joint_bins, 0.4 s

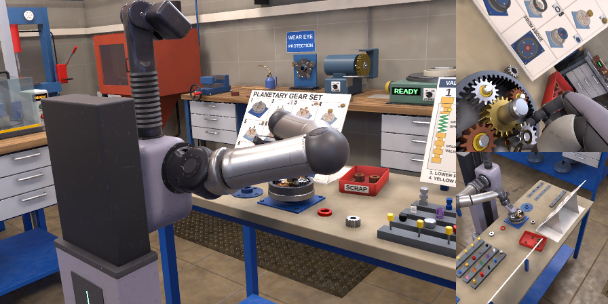R joints 147 75 46 137 -105 -70 62, 416 -182 871, -1 -2 -100, 100 2 -1, 16, tips 13 19 105, 12 57 105, 6 38 53, -8 36 47. Torso joints 606. Base. Camera -599 -863 1268, 71 66 -24, 67 -74 -6

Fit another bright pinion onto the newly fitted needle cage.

126 128 126 129 124 130 130 3 128 128 128 128 128 128 128 128 128 128 128 128 128 128 128 128
